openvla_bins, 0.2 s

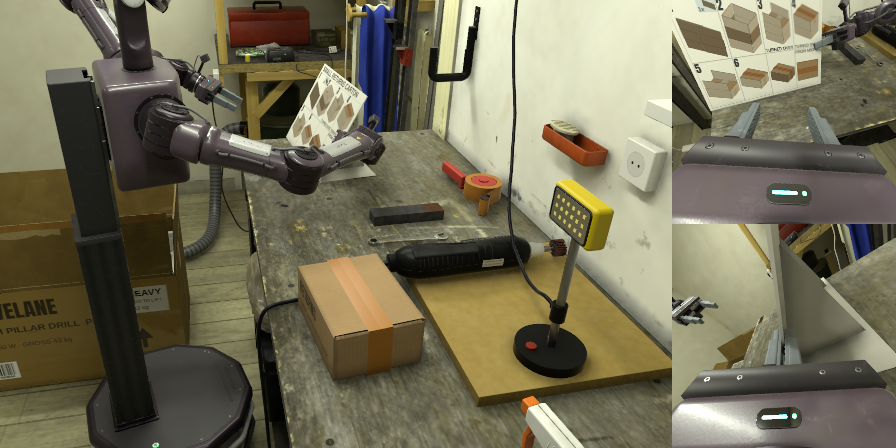R 9 -257 1796, -42 -25 87, 81 32 48, 3. L -326 -390 1891, 88 45 13, -12 48 -87, 66. Base. Camera 765, 1 -88 -48

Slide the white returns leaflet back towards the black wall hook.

141 142 103 128 130 129 0 128 128 128 128 128 128 153 128 128 128
